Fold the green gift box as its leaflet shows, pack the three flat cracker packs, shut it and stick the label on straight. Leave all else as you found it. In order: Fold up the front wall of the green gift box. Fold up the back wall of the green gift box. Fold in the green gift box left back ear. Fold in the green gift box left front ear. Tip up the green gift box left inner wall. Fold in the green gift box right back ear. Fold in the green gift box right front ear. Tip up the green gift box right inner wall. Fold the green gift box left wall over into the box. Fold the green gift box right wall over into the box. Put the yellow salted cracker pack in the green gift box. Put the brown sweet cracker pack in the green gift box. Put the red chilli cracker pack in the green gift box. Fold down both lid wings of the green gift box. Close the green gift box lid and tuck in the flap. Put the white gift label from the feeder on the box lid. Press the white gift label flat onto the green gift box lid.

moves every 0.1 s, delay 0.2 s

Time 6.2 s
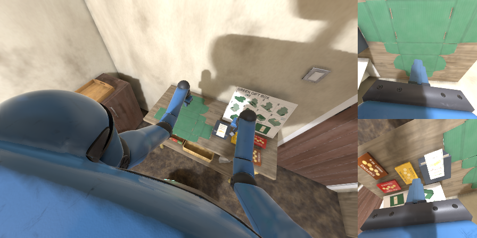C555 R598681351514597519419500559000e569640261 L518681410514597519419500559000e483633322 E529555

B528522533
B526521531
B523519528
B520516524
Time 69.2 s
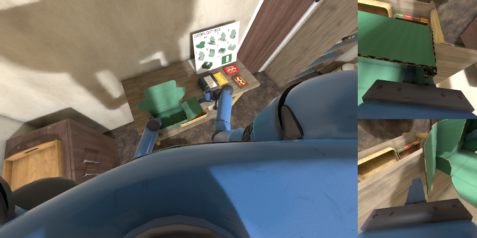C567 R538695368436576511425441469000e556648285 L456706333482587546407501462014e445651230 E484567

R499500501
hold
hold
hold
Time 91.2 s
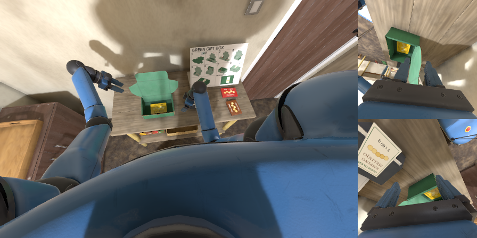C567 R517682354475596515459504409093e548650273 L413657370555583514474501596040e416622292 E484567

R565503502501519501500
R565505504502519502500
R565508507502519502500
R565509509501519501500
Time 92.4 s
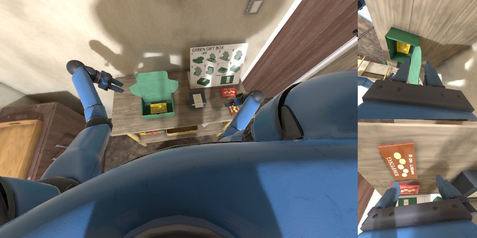C567 R603691363489592539404500471093e560649276 L413657370555583514474501596040e416622292 E484567

R502500500500501499500
hold
R500502500
R501515500500501500500
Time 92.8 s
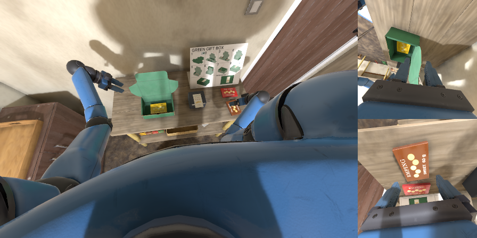C567 R609692364490591540403500477093e564648279 L413657370555583514474501596040e416622292 E484567

R501528500
R501528500
R500521500
R500516500
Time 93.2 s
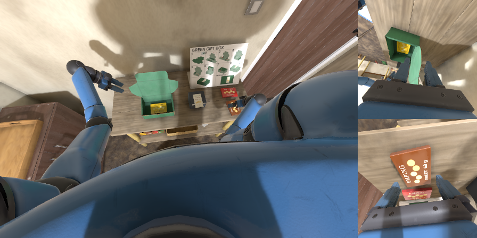C567 R609700364491591540402500478093e564648279 L413657370555583514474501596040e416622292 E484567

R500514500
R500508500
hold
hold
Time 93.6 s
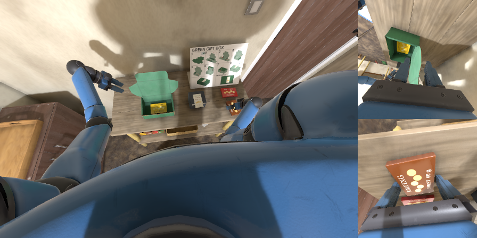C567 R609708364491591540402500478093e564648279 L413657370555583514474501596040e416622292 E484567

R500500500500500500484
hold
hold
hold
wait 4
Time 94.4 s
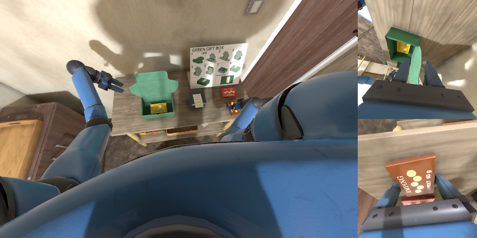C567 R609708364491591540402500478093e564648279 L413657370555583514474501596040e416622292 E484567

hold
hold
R500497500500500500493
R500481500500500500504
R500466500
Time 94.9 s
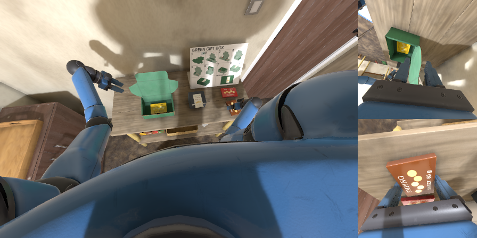C567 R609708364491591540402500478083e564648279 L413657370555583514474501596040e416622292 E484567

R500474499
R500491499
hold
hold
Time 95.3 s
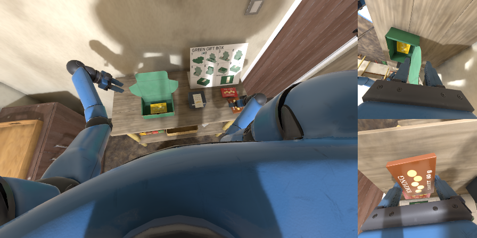C567 R609698364491591540402500478083e564648279 L413657370555583514474501596040e416622292 E484567

hold
hold
hold
R475487500500493500500
R450475499500486500500
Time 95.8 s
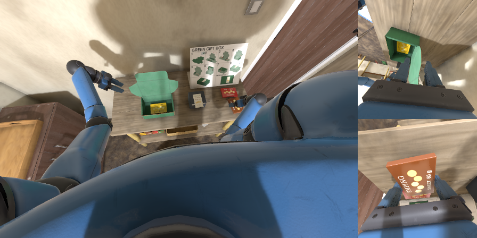C567 R609698364491591540402500478083e564648279 L413657370555583514474502596040e416622292 E484567

R441473498500484500500
R440474498500483500500
R440477499500483501500
R440482499500483501500
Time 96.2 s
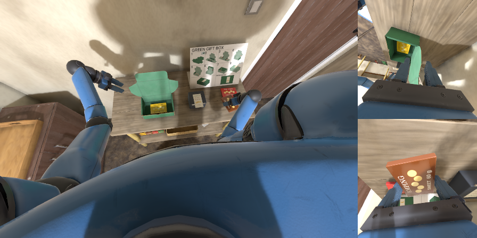C567 R592689364485591538407501463083e558650275 L413657370555583514474501596040e416622292 E484567

R439488498500482501500
R438492498500482501500
R436497498500481501500
R435501498500481501500
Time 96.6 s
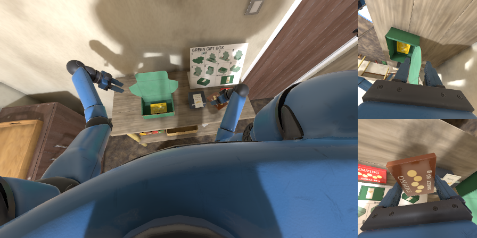C567 R566681363476591533420501440083e553650272 L413657370555583514474502596040e416622292 E484567

R436502497500481501500
R436502497500481501500
R436503498500482501500
R435503498500482501500
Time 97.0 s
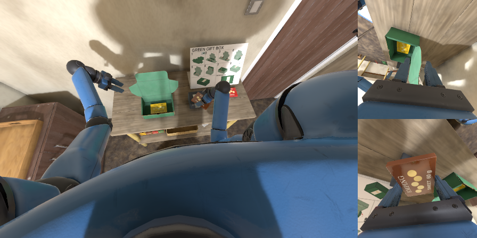C567 R538681363468592525440501420083e551650272 L413657370555583514474501596040e416622292 E484567

R436502497500481501500
R436502497500481500500
R436503497500481500500
R436503497500481501500
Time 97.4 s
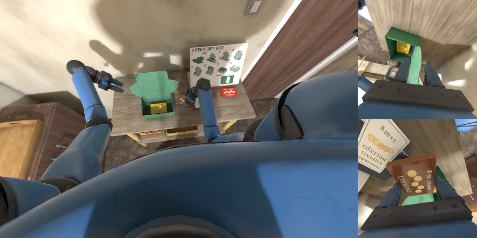C567 R509683362462591515465501406083e547650277 L413657370555583514474501596040e416622292 E484567

R436502497500482501500
R438503498500482501500
R445508498500484501500
R455515498500487500500
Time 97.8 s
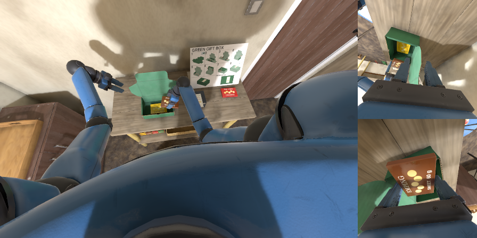C567 R481684361460592503492500400083e538646288 L413657370555583514474501596040e416622292 E484567

R472527498500492500500
R488536499500496501500
R497534499
R500525500501500500510
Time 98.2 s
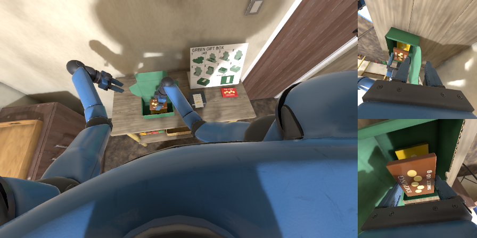C567 R462692360460592495512500401083e529642296 L413657370555583514474502596040e417622292 E484567

R500513500
R500503499500500500500
hold
R500500500
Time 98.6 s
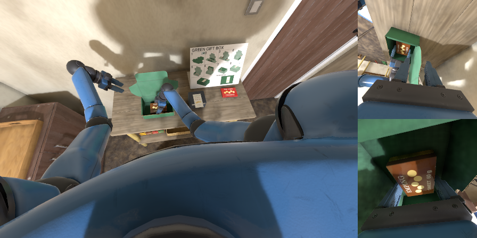C567 R461703360460591495513500401083e528641296 L413657370555583514474501596040e416622292 E484567

hold
hold
hold
R500474500
R501451500501501499500
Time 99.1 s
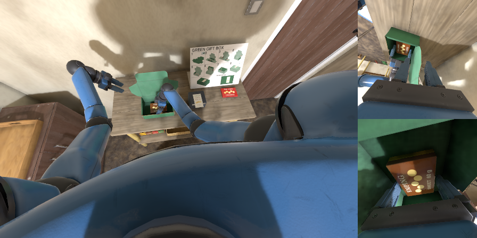C567 R461703360460591495513500401093e528641296 L413657370555583514474501596040e416622292 E484567

R507456501504508495500
R515473502508516490500
R528486506512524487500
R540491511515529486500
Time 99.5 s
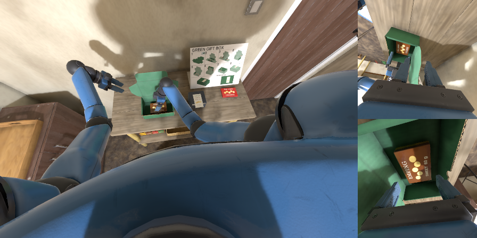C567 R462688361462593500508503400093e529642294 L413657370555583514474502597040e416622292 E484567

R546489513517532488500
R550485515518533491500
R554486520516535495500
R557489526512536499500
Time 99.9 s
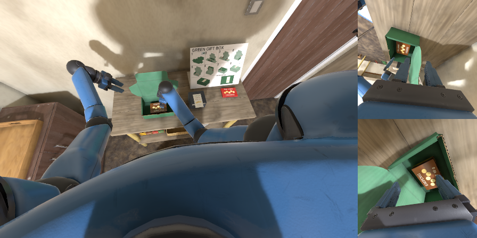C567 R478682365487594531470526408093e533646285 L413657370555583514474502597040e416622292 E484567

R558495532507536504500
R557501535504536508500
R558503535503536510500
R559503533504536509500
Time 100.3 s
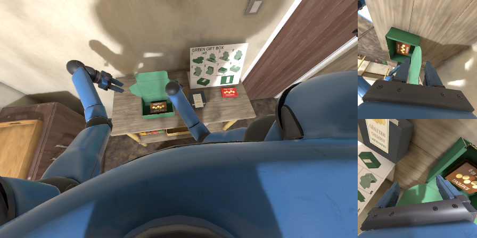C567 R502678376510587547429540442093e537648283 L413657370555583514474501596040e416622292 E484567

R560504529504536509500
R561505527504535509500
R562509525503536508500
R562512522503537507500
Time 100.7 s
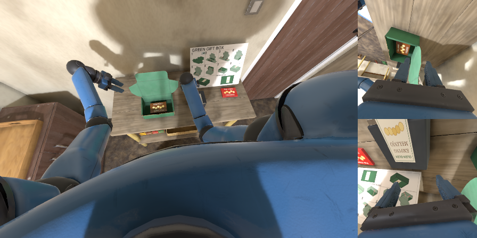C567 R528680390522588543405529491093e540646291 L413657370555583514474501596040e416622292 E484567

R563512518503537506500
R564512514503537506500
R565512509504536506500
R565511504504536505500
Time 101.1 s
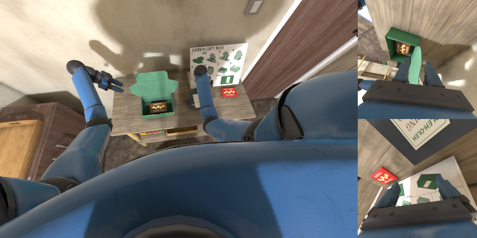C567 R556684400533589531412517545093e546642302 L413657370555583514474501596040e416622292 E484567

R566509499504536504500
R566508495505536503500
R565508490505536502500
R560507488504533502500
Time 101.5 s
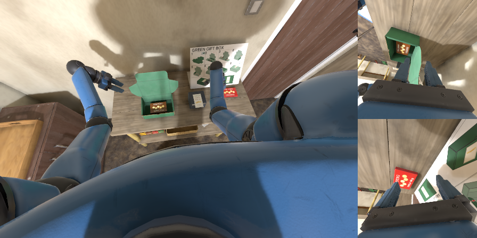C567 R585689402539591516449507586093e555635313 L413657370555583514474501596040e416622292 E484567

R536503492503520501500
R511500497501507500500
hold
hold
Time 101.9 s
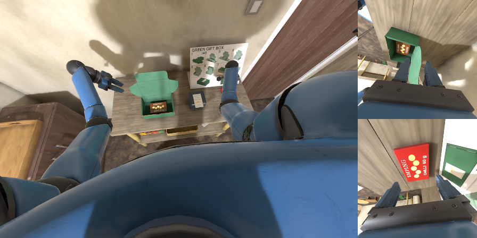C567 R608692398540591503492500600093e565630319 L412657370555583514474501596040e416622292 E484567

hold
hold
R501516500
R500530501500501500500
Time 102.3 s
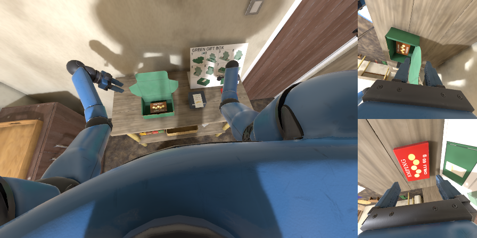C567 R609692398541591502493500600093e565629319 L413657370555583514474502596040e417622292 E484567

R499528501
R499520501
R500517500
R500514499
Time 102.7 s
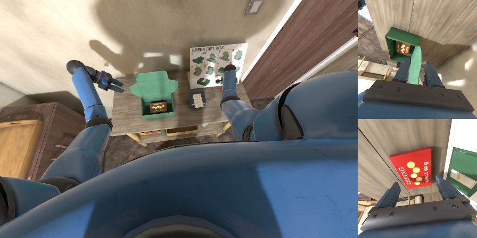C567 R608702398541591502494501600093e565627322 L413657370555583514474501596040e416622292 E484567

R500508499
hold
hold
R500500499500500500484
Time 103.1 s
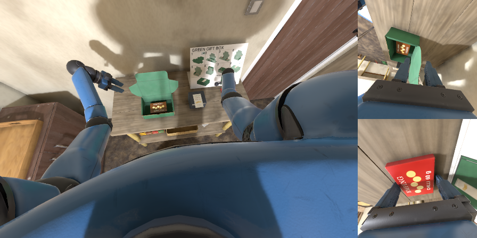C567 R609708398541591502494500600093e566624325 L413657370555583514474501596040e416622292 E484567

hold
hold
hold
hold
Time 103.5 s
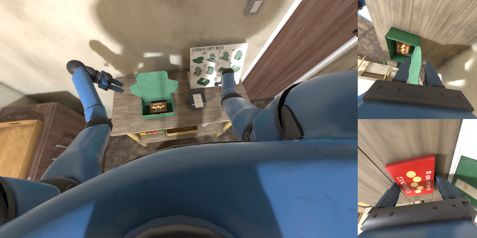C567 R608708398541591503494500600094e566625324 L413657370555583514474502596040e416622292 E484567

hold
R500498500
R501481500500500500493
R501466501500500500504
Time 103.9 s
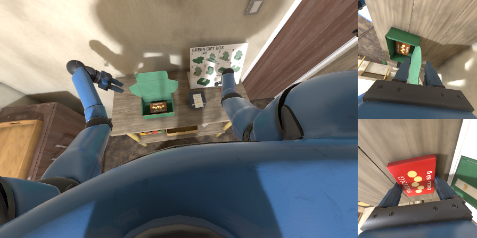C567 R608708398541591502494500600084e566625324 L413657370555583514474501596040e416622292 E484567

R500474499
hold
hold
hold
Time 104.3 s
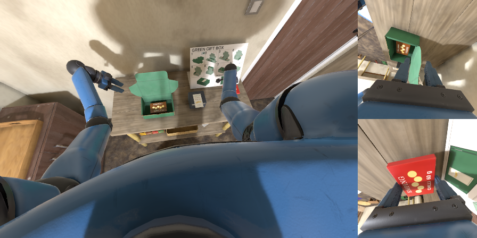C567 R609698398541591502494500600083e565628320 L413657370555583514474502597040e416622292 E484567

hold
R500499500
hold
hold
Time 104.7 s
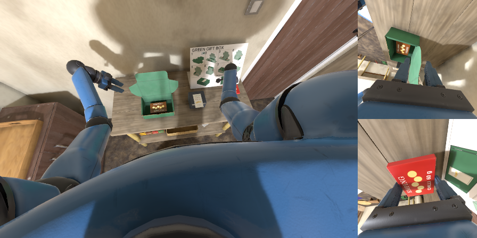C567 R609698398541591502494500600083e565628320 L413657370555583514474502596040e416622292 E484567

hold
R476490506497487496500
R451480512494474492500
R442475511493471490500
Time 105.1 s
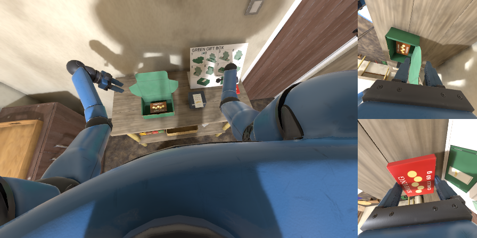C567 R609698398541591502494500600083e565628321 L413657370555583514474501596040e416622292 E484567

R442475507493472489500
R442475501493473489500
R443477496493474491500
R443482490493476494500
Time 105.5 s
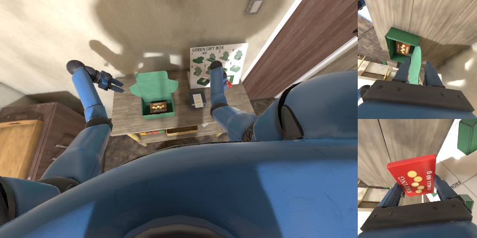C567 R585688402550585513455514588083e553634315 L413657370555583514474502596040e416622292 E484567

R442487484493477497500
R441492479492477499500
R441496475490476500500
R442497471489474501500
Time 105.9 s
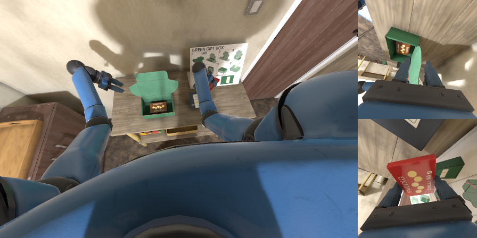C567 R559680398552582524427527563083e542639306 L413657370555583514474502597040e416622292 E484567

R444498467489473502500
R446499463488472502500
R448499461488470502500
R447500462488468503500
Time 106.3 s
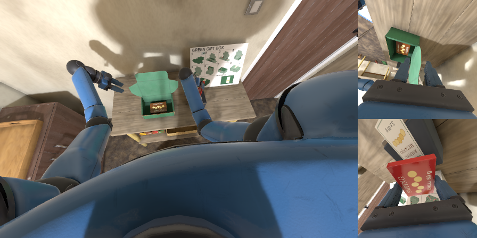C567 R533678386541587529409534525083e538644296 L413657370555583514474502597040e416622292 E484567

R445503464489468505500
R440507471491467506500
R437510479492466507500
R436511485492465508500
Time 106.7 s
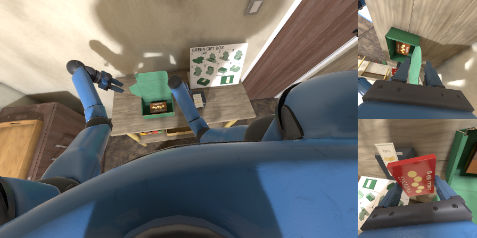C567 R509678370522593529408530475083e535646287 L413657370555583514474502597040e416622292 E484567

R437510487492465509500
R441508490491465511500
R448505493490466513500
R459503497492466514500
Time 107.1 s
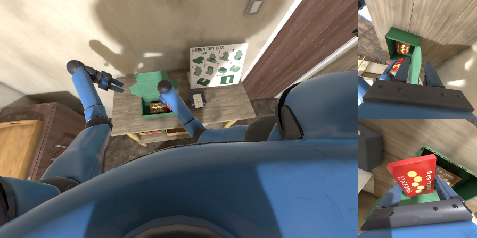C567 R481682362498597523432516428083e531645287 L413657370555583514474501596040e416622292 E484567

R471502500495466514500
R485502501499466513500
R495506501502468512500
R499519502503478509500
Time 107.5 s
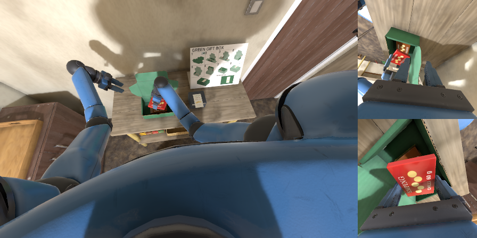C567 R463685360472596504478497403083e526642294 L413657370555583514474501596040e416622292 E484567

R500530501502489505500
R500531500
R500525500500500500510
R500513500500500500500
